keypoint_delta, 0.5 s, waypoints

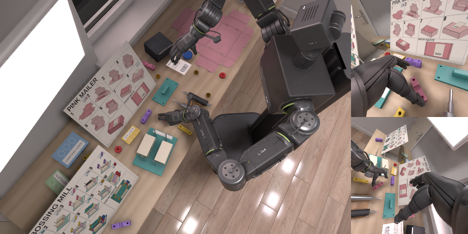R 58 850 620, 0 100 0, -88 0 -47, 81, tips 13 -10 103, 18 89 104, 3 90 105, -11 90 102, -24 88 86. L -4 1099 473, -15 87 47, 96 1 29, 81, tips 12 11 103, 20 -90 104, 5 -89 106, -8 -34 55, -18 -33 50. Base. Camera 1178, 2 92 38, 100 -2 0

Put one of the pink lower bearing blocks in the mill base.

R500500500 L504519506494495510497497501t500499500i500500501m500500500r500501499l500500500 B500500500
